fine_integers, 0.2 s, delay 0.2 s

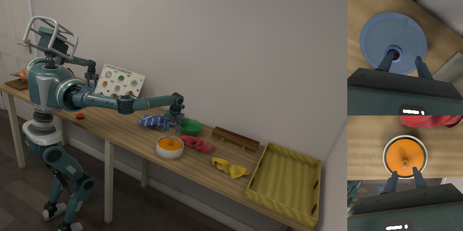R 469 -590 150, -1 0 -100, 44 -90 0, 40. L 554 494 24, 1 1 -100, 50 -87 0, 58. Base. Camera -538 -1460 941, 67 58 -46, 70 -70 13
46927,-59045,15020,-30569,-7158,137,3971,55443,49435,2373,-30296,-8112,-116,5752,0,0,0

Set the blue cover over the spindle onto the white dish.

46925,-59044,15021,-30569,-7157,137,3971,54867,50667,4132,-30297,-8109,-112,5752,-3,-15,0
